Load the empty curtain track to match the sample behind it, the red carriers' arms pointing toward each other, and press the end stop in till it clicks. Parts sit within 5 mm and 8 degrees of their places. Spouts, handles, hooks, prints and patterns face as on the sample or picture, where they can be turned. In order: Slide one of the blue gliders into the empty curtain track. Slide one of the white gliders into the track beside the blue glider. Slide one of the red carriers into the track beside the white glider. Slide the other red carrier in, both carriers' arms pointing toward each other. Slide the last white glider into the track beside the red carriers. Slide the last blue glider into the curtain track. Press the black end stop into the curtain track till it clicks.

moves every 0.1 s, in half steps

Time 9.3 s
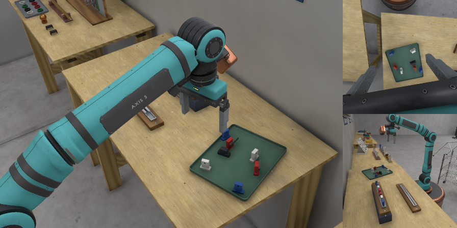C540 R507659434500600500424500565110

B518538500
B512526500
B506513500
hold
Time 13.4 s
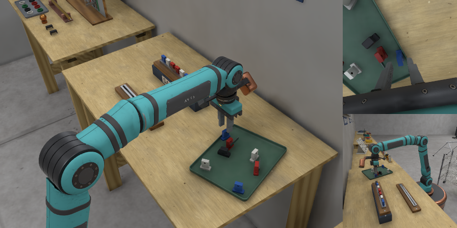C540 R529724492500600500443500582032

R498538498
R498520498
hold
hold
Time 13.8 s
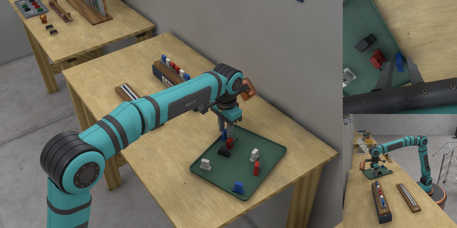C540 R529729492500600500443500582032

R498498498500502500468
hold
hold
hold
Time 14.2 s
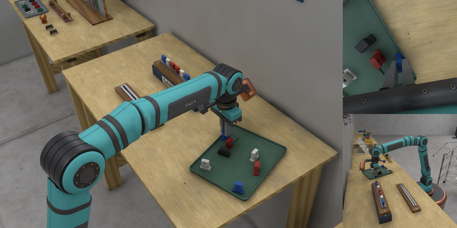C540 R529729492500600500444500583011

R498494498
R498480500
R494462501500496500500
R477448510500484500500
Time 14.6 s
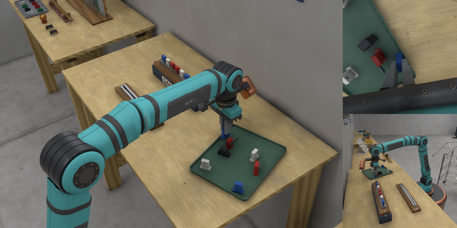C540 R529726492500600500443500582011

R456446517500468500500
R437454526500458500500
R428468529500454500500
R424478534500454500500
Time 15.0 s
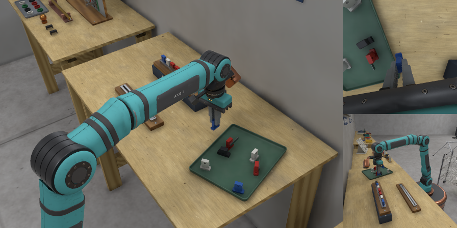C540 R520719496501600500427500569011

R422486532500454502500
R420490532500454502500
R420494532500454502500
R420494532500456500500
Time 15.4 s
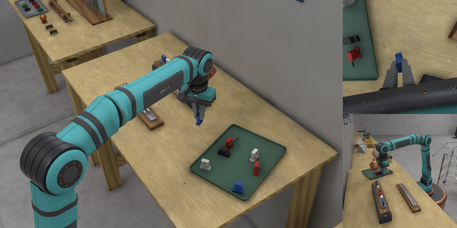C540 R505718502500600500410500543011

R420496532500456500500
R420496532500454500500
R422498532500454502500
R422498534500454502500
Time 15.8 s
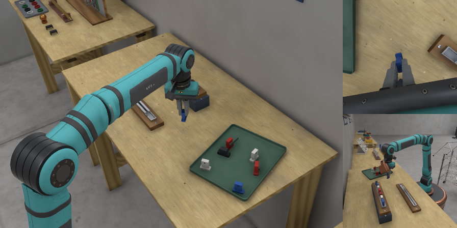C540 R491717508500600499401501516011

R422498532500454502500
R420498532500454502500
R420496532500454500500
R420498532500456500500
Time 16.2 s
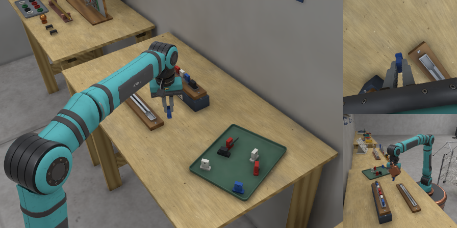C540 R478717514500600499401500488011

R422498532502456500500
R422502532502454502500
R428506529500454502500
R441512523500454502500
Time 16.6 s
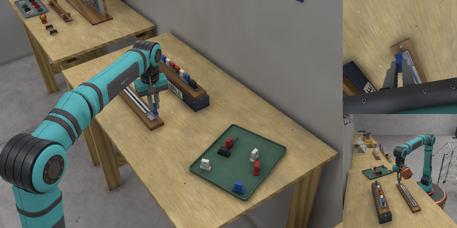C540 R464718520501600500408500462011

R460514516500458502500
R479510507500470502500
hold
R498500498500496500500
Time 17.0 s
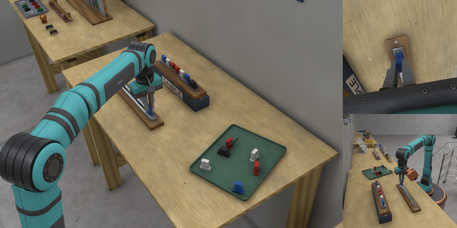C540 R460720522500600499415500447011

hold
hold
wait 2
R501498496
hold
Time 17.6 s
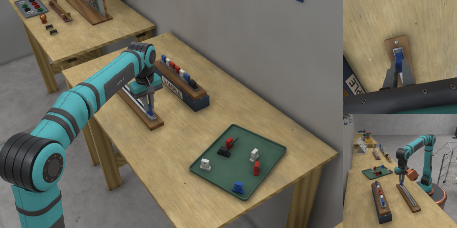C540 R460721521500600500415500447011

hold
R501496496
hold
hold
R499506496
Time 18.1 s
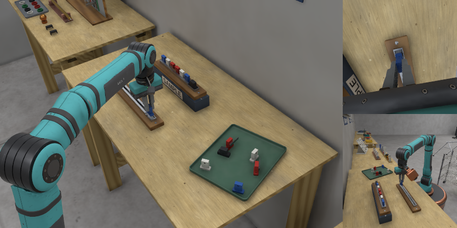C540 R461720521500600500415500447011

R499514496
R499518496
R500516498
R500512498
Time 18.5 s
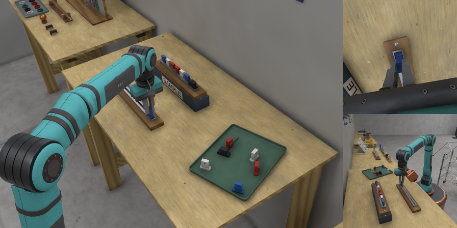C540 R461724521500600500415500447011

R498508500
R493502509
R487498520
R474498540
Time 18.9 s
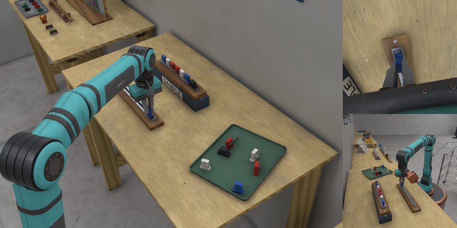C540 R460725523500600500415500447011

R462498558
R451498576
R446498585
R443496590
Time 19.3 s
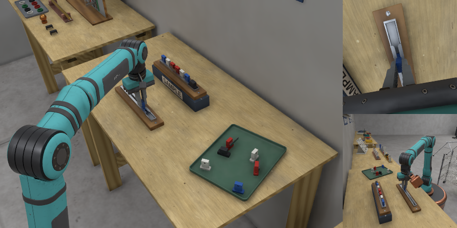C540 R451725537500600499415500447011

R443496590
R441496590
R443498590
R443498590
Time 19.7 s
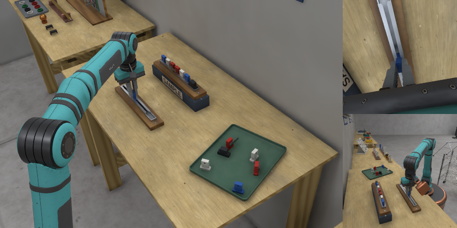C540 R441725552500600499415500447011

R446498585
R452496574
R461496561
R472496543
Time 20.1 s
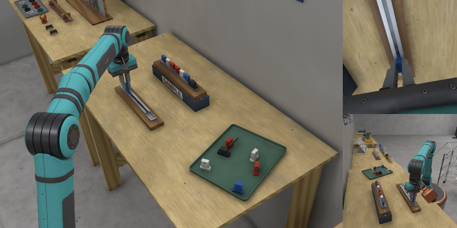C540 R433725565500600499415500447011

R482496527
R490498512
hold
R500496498
hold
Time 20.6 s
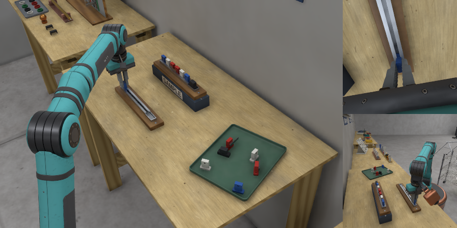C540 R431725568500600500415500447011

hold
R502496498500500500521
hold
hold
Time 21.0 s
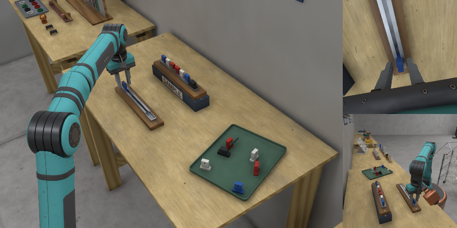C540 R431725568500600499415500447032

hold
R501488494502498500500
R506472489502496500500
R520456469500492500500
R538448444500488500500
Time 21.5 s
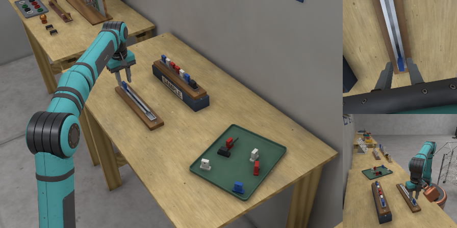C540 R433720566500600500417500444032

R556456417500486500500
R568466399500484500500
R572478390500484500500
R574488390500484500500
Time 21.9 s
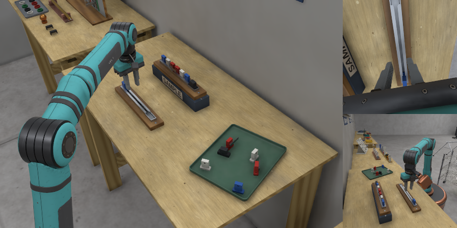C540 R444715549500600500422500437032

R576494389500484500500
R576496389500484500500
R576496387500484500500
R574496388498486500500
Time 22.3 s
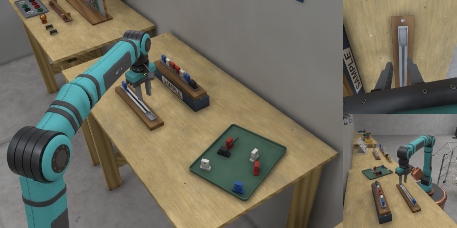C540 R458715530500600501429500430032

R576496387498486500500
R576498389498484498500
R576498387500484498500
R576496387500484498500
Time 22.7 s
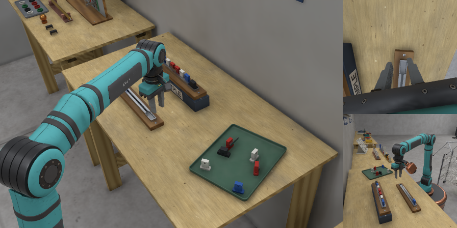C540 R471715512500600500436500423032

R576496387500486500500
R576498389500486500500
R576498389500486500500
R576498389500484498500
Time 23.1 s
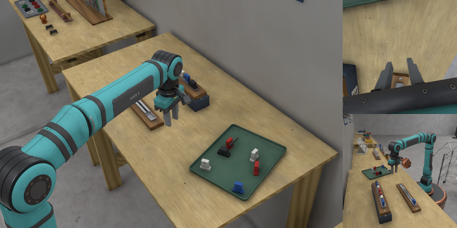C540 R484715493499600501443500418032

R576496389498484498500
R576496389498484498500
R576498389498484498500
R576500389500484498500
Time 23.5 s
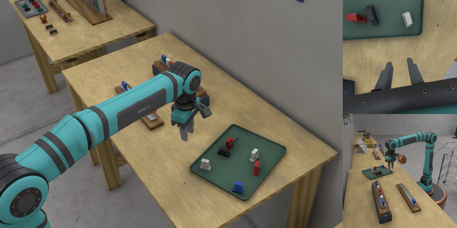C540 R498715474500600500452500412032

R571510394500486500500
R563520406500486500500
R548530428498486500500
R530534455498488498500
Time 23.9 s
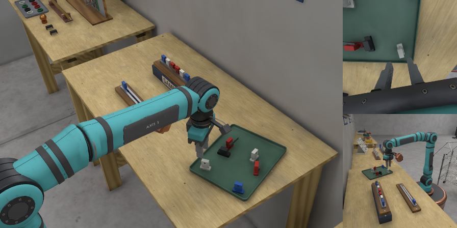C540 R508719459499600501460500408032

R515528480498492498500
hold
R500504498
hold
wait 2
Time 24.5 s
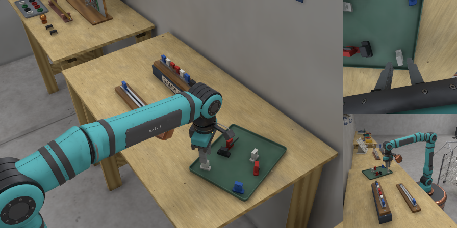C540 R509722457500600500462500408032

hold
R496498501
hold
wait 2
R498516500
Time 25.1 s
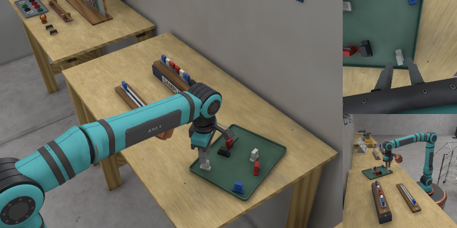C540 R509722457500600500462500408032

R498534500
R498544500
R500536500
R498520498
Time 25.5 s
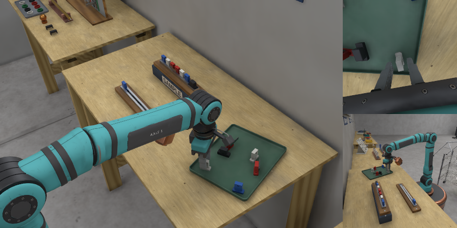C540 R509729457500600500462500408032

hold
hold
R498496498500500500468
hold
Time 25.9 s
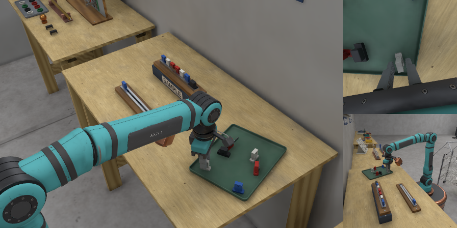C540 R509729457500600500462500408015

hold
hold
R498496500
R498480500
R495462507
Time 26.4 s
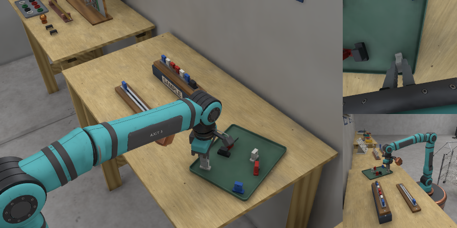C540 R509728458500600500462500408011

R478444528500504500500
R456440555500510500500
R434450583500518500500
R422466599500524500500
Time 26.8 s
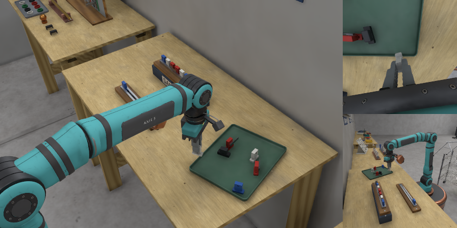C540 R502719467500600499456499410011

R417482608502528500500
R415490610502528500500
R413496610502528500500
R414498612502528502500
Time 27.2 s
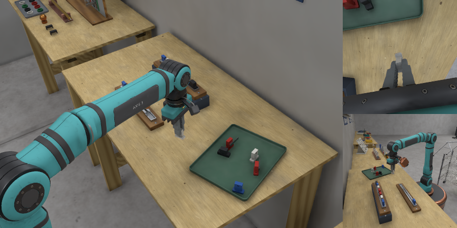C540 R487717486501600499441500419011

R416500612502530502500
R415498610502530502500
R415498610500530500500
R415500608500530500500
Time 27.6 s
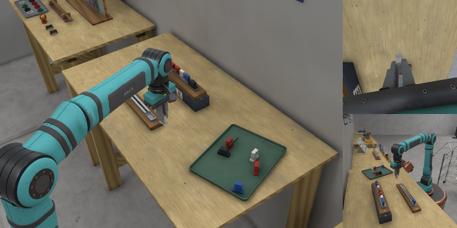C540 R473717505500600499427500431011

R422504601502530500500
R434508587502528502500
R453514562502524502500
R469516539502518502500
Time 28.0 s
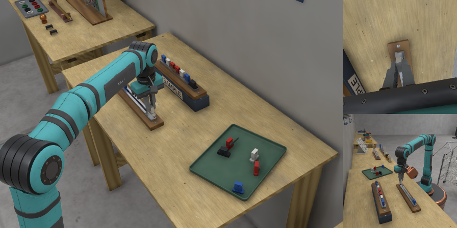C540 R462719520500600499417500444011

R484512517
hold
R500500498500502500500
R502498498
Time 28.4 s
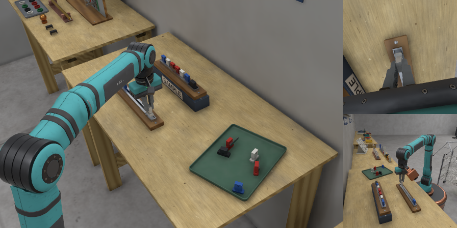C540 R460720521500600500415500447011

hold
R500498498
R500504498
R500512498
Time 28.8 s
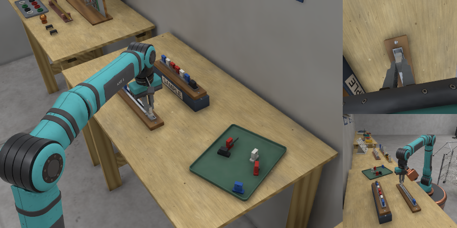C540 R460721521500600500415500447011

R502518498
R502520498
R500514498
R498508500
